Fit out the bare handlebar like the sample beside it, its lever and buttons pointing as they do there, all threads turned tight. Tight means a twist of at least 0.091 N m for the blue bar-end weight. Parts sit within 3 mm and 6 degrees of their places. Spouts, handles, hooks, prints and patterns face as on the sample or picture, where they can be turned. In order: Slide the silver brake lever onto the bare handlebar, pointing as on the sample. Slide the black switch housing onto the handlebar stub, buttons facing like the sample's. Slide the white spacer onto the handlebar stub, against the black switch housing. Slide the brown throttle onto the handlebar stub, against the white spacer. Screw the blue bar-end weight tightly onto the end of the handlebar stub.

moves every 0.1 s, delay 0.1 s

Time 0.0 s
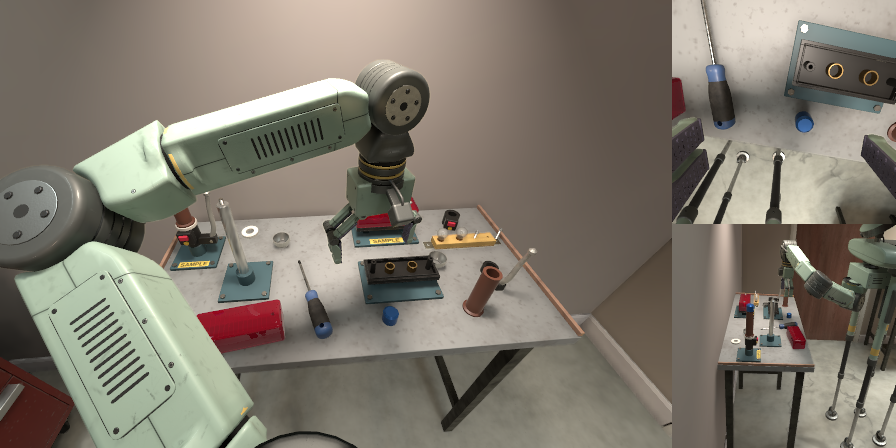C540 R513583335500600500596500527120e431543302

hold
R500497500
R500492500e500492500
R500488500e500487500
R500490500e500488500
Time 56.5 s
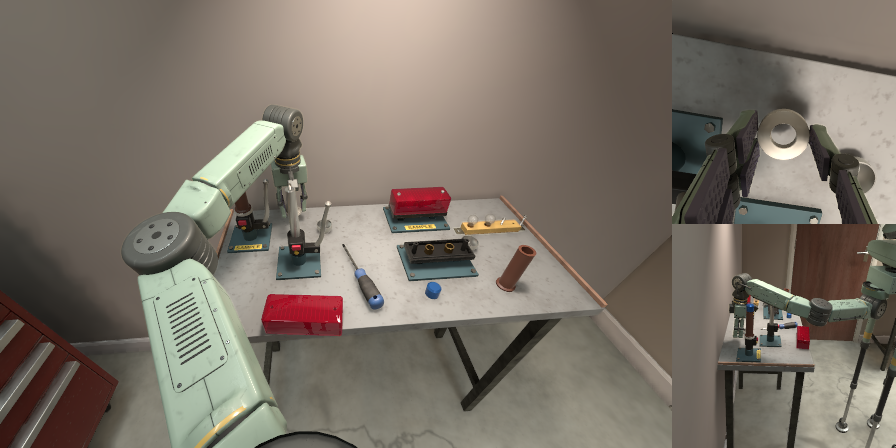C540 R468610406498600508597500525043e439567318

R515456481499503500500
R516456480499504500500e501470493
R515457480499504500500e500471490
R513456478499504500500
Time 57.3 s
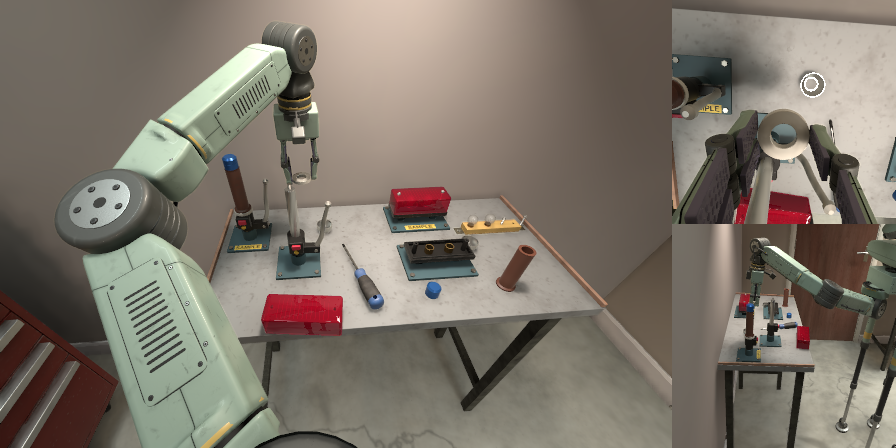C540 R477573387499600509599500514043e435546308

R492472464499506500500
R493481464499507500500
R497492471499507500500e487492480
R500501480499506500500e490491482
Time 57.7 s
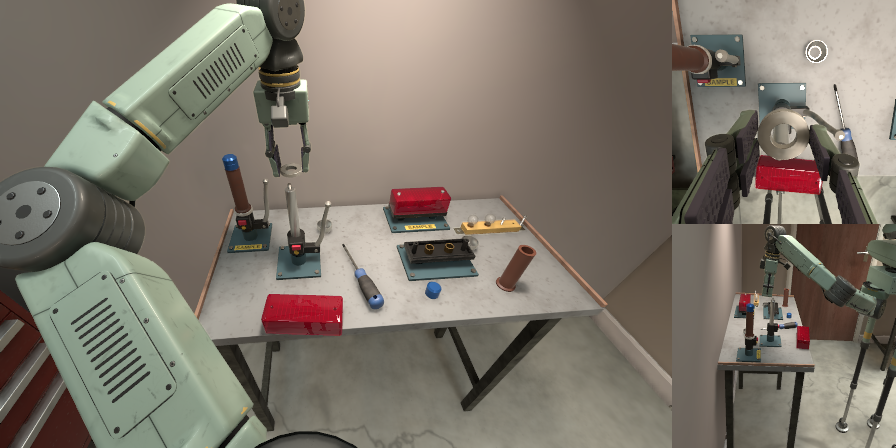C540 R474562372499600509600501505043e429542299

R501503489e495493489
R500502497499501499500
hold
hold
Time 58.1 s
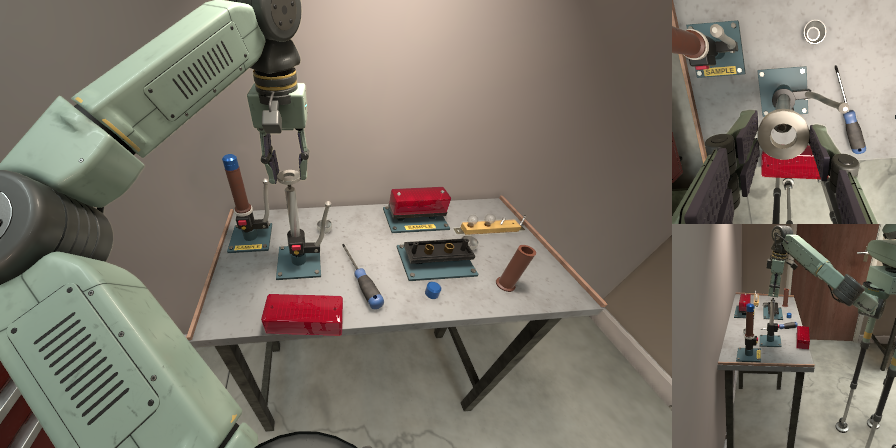C540 R474563368500600507600500501043e428541296

R499507499
R499514499
R499516500
R499515500
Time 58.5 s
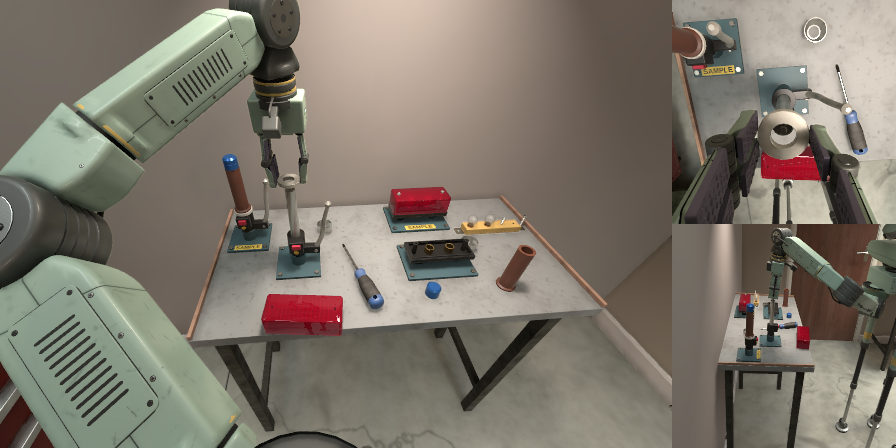C540 R474567368500600507600500501043e426543296

R500516500501500500500
R500519500502500500500
R500520499507500500500
R499520498512500500500
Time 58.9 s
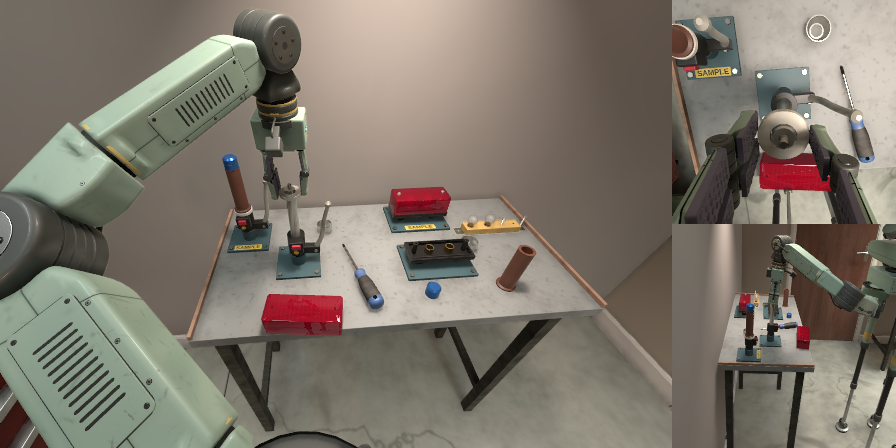C540 R474575368500600510600500501043e422548293

R499519498515500500500
R499520498515500500500
R500521498515500500500
R499521498515500500500
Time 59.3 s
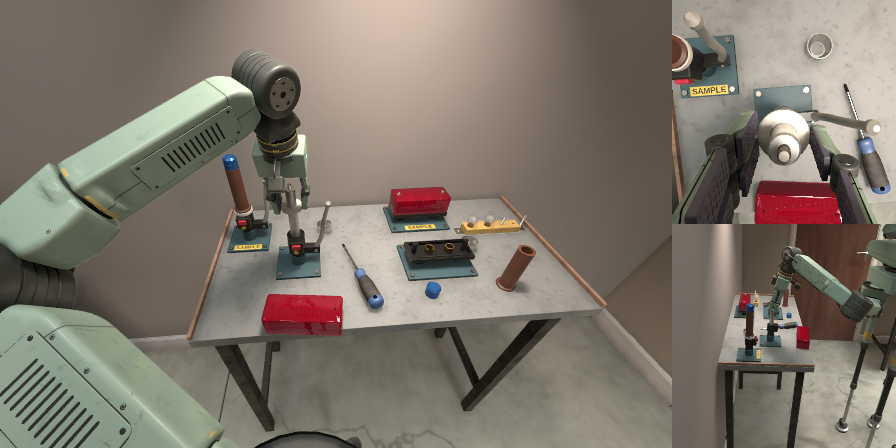C540 R474583367499595532600500501044e414555284

R499521498515500500500
R499521498515500500500
R499524499513500499500
R499525499510500500500
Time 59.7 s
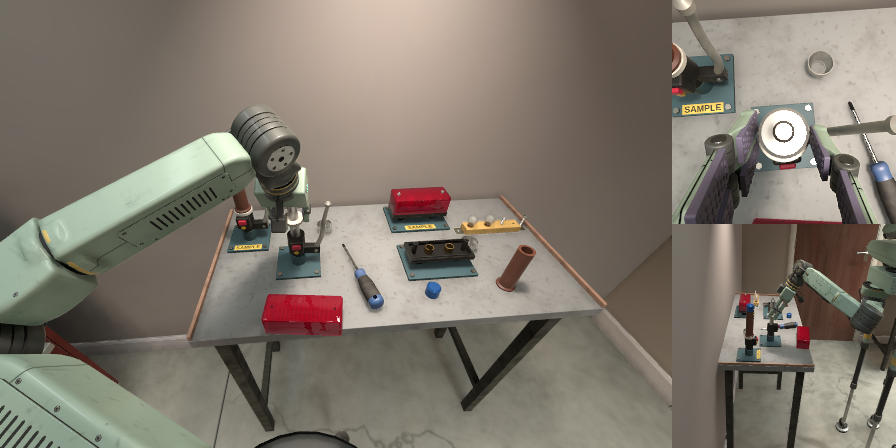C540 R474592366499585552600500501044e408564275

R500521499505500500500
R500516500
R500510500500500500500
hold
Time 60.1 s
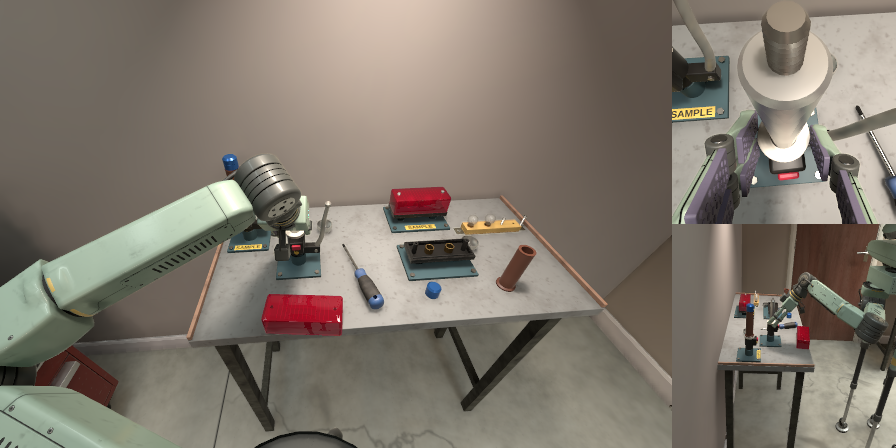C540 R474601366499581558600500501043e407569272

hold
hold
R500500500500500500511
hold
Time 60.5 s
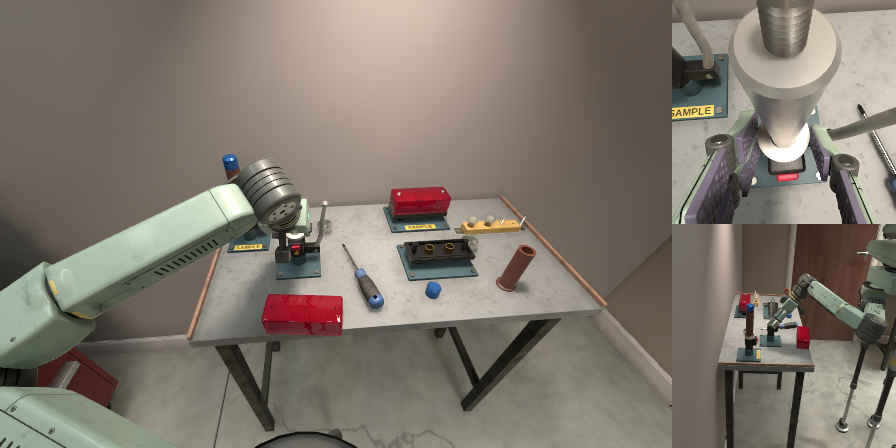C540 R474601366499581558600500501043e407569272

hold
hold
hold
hold
R500496492
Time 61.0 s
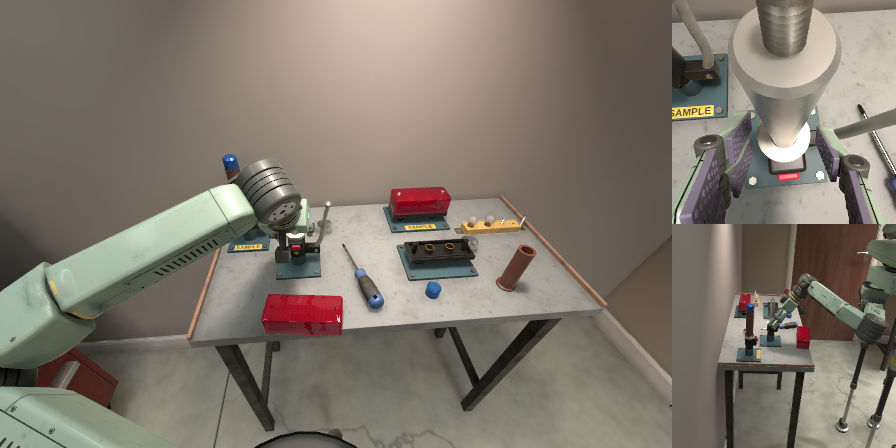C540 R474601366499581558600500501054e407569272

R501492483
R505487473498499500500
R512484467496498500500
R527486472492495499500
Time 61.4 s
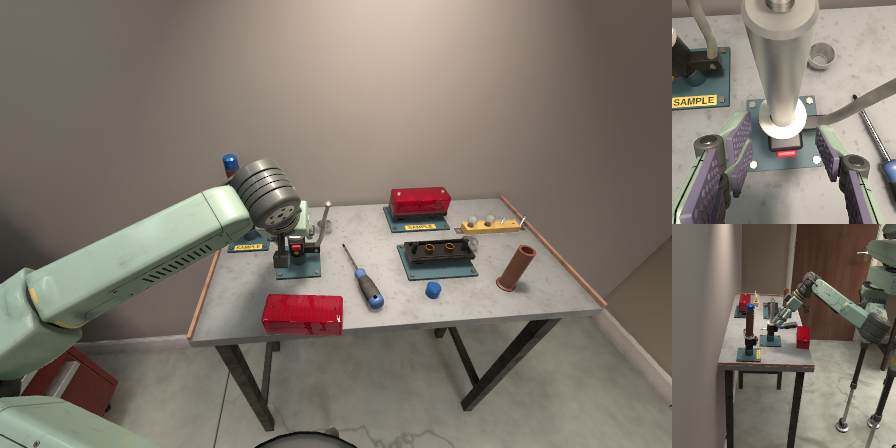C540 R475597357499582557600500502054e406565268

R541493483487492499500
R550498494485490499500
R552501501484490499500
R552501503484490498500
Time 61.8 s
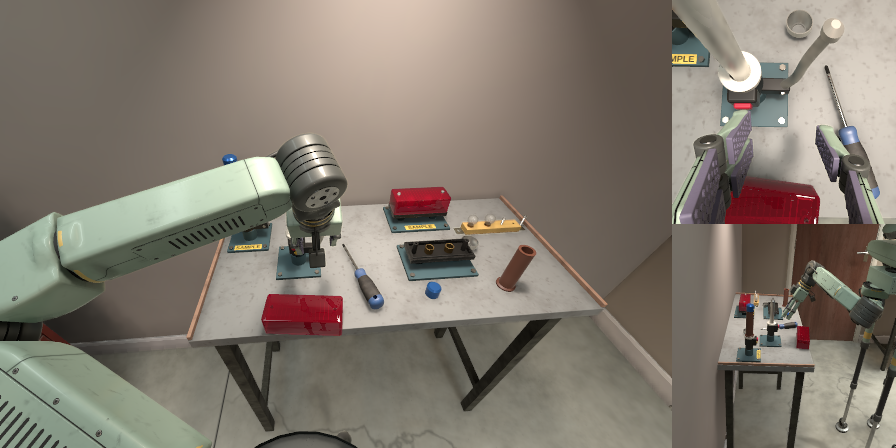C540 R493594351494591541599500514054e419550289

R552502503485490497500
R552502503485490496500
R550502503486490495500
R551501503486490495500
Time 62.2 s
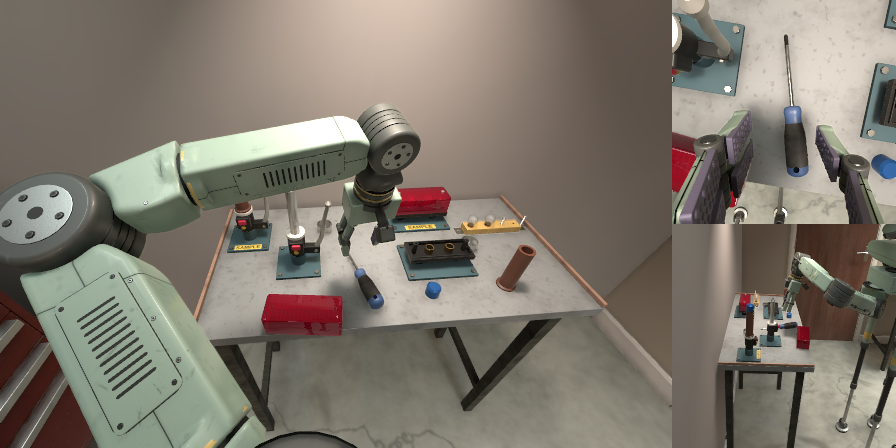C540 R515595352494598518596501529054e438544309

R552501503486490494500
R552501503486491494500
R552502503486490493500
R552502503487490493500
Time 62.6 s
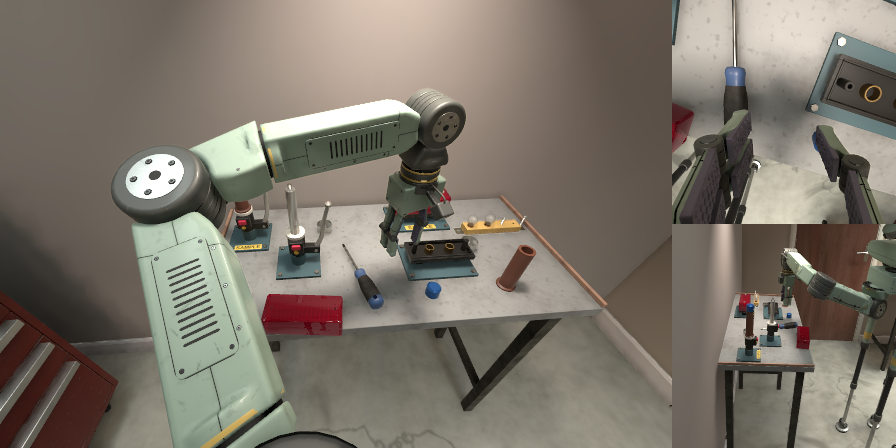C540 R537595354501600496590501543054e457547323

R550502503488490492500
R550502504488490492500
R552501504488490491500
R552501504488490490500
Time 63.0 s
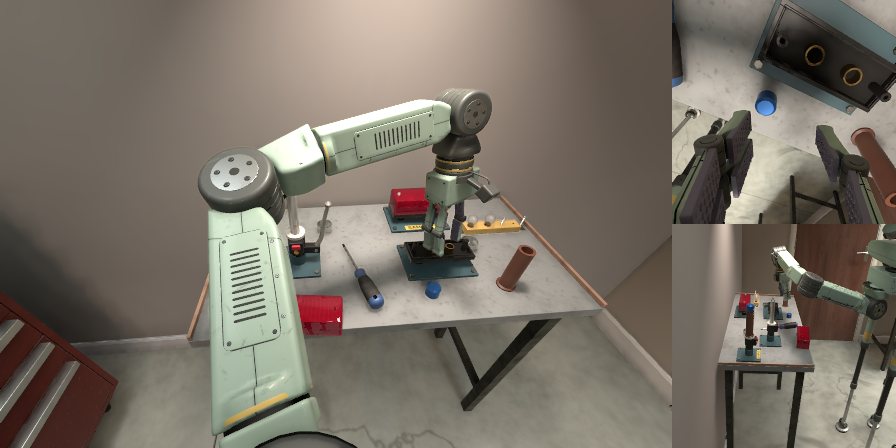C540 R557596355511597480584501554054e469551329

R551501503488490490500
R548502504490490490500
R546501504491491491500
R536500503493493492500
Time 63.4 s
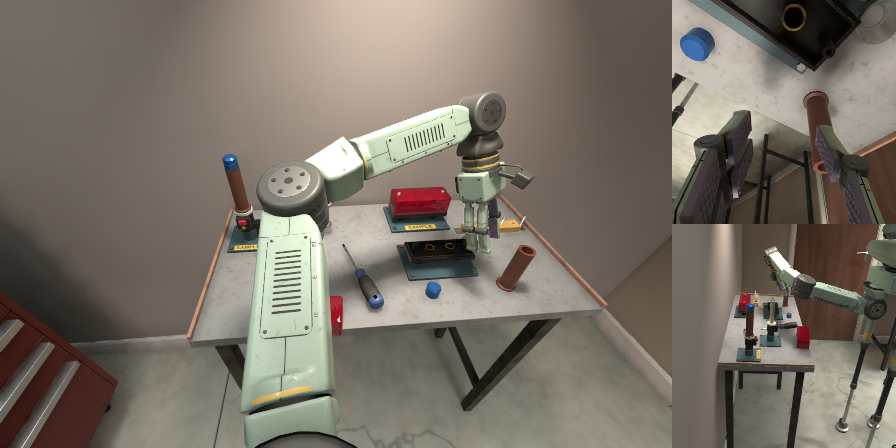C540 R581596357530589465574501567054e487560335

R524500502496495494500
R511500501498497497500
R503500500
hold
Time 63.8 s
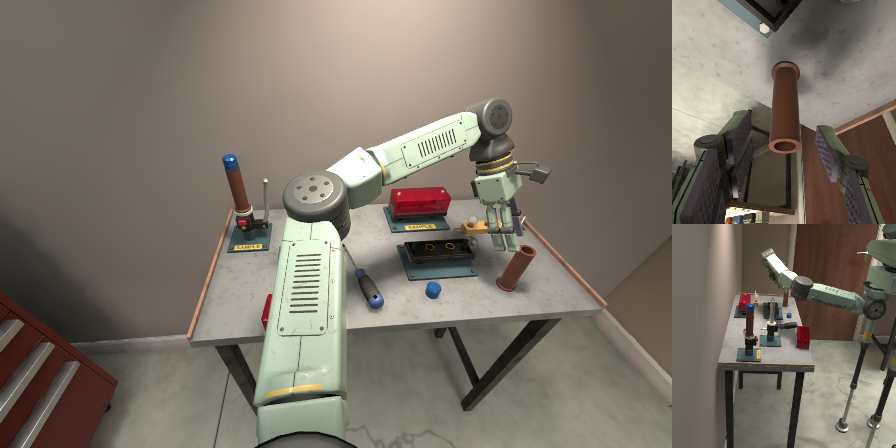C540 R590596357538584462570501571054e491563335

hold
R503508497501500499500
R508518493501500499490
R512527489
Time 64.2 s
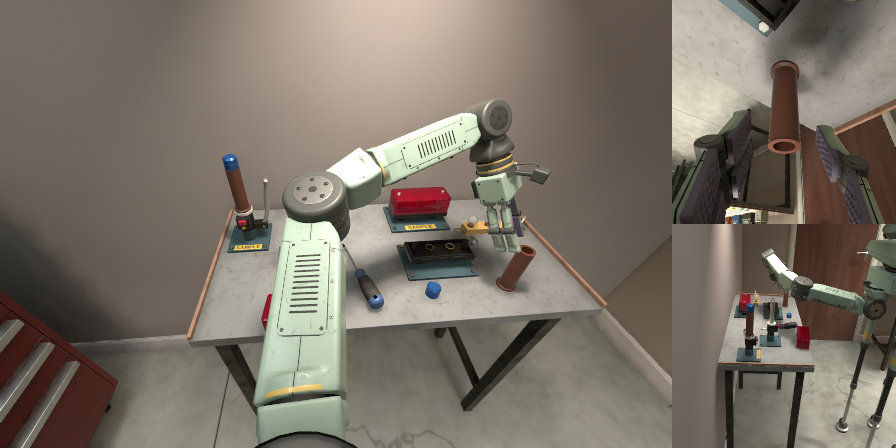C540 R591599356539584462570500571054e490565336

R514530487500500499489
R512527487
R508519491
R504510495
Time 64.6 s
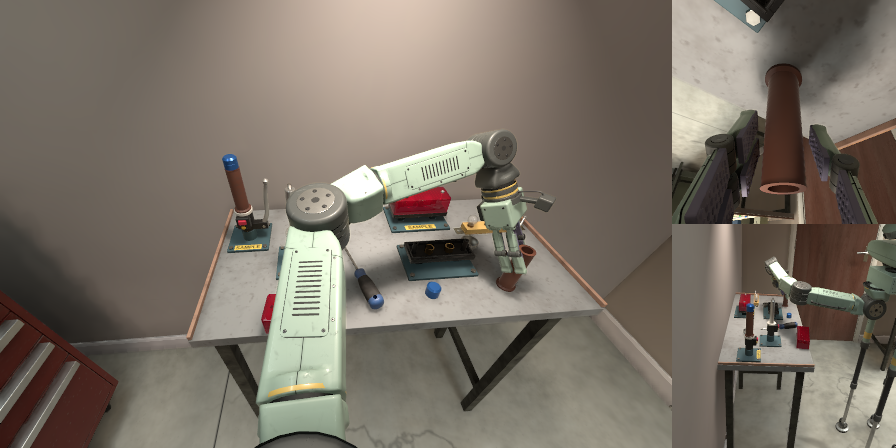C540 R596610351539584462570500571043e491570336

R502504499
hold
hold
R500499500500500500486
